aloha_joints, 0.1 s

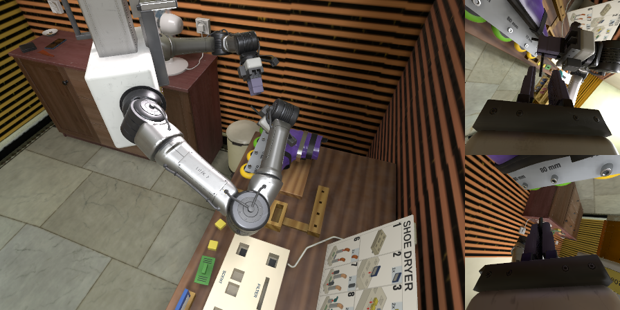R joints 56 51 -54 120 -79 69 111, 437 -134 219, -4 71 -71, -80 -45 -40, 5. L joints 74 24 -64 119 83 -69 -87, 421 -56 301, 4 -70 -71, 4 -71 70, 24. Torso joints 321. Base. Camera 150 -894 878, 14 68 -72, 97 -23 -3
[1.286, 0.425, -1.108, 2.072, 1.450, -1.212, -1.514, 0.26, 0.976, 0.898, -0.935, 2.096, -1.386, 1.208, 1.937, 0.06, 0.321, 0.000, 0.000, 0.000]

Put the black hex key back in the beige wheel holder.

[1.281, 0.409, -1.119, 2.055, 1.434, -1.206, -1.516, 0.26, 0.975, 0.898, -0.935, 2.096, -1.386, 1.207, 1.936, 0.00, 0.321, 0.000, 0.000, 0.000]
